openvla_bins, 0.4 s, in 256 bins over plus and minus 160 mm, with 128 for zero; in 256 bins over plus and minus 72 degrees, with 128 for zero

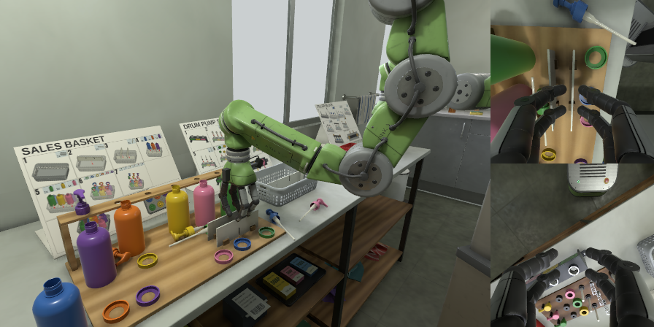R 536 -96 1052, 0 95 31, -97 8 -22, 41, tips 18 -29 147, 18 28 147, -18 28 147, -18 -28 147. L -17 132 726, 0 95 31, 69 22 -69, 16, tips 19 16 147, 18 -16 147, -18 -17 147, -18 16 147. Base. Camera 1276, 0 -95 -31

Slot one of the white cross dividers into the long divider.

128 128 128 128 128 128 84 128 128 128 128 128 128 128 128 128 128 128 128 127 146 133 128 128 128 33 128 128 128 128 128 128 128 128 128 128 128 128 128 128 128
